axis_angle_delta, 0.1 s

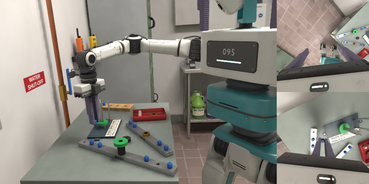R 532 -345 98, -1 0 -100, -90 -44 1, 15. L 381 206 456, 0 0 -100, 29 -96 0, 128. Base. Camera 787 524 459, -46 -85 -27, -87 49 -6

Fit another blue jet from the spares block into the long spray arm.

right position: 4.1 0.6 -1.0; rotation: -0.04 -0.53 0.85 1.4; gripper: 0.0
left position: 0.0 0.0 0.0; rotation: -0.60 0.80 0.00 0.1
base: 0.0 0.0 0.0
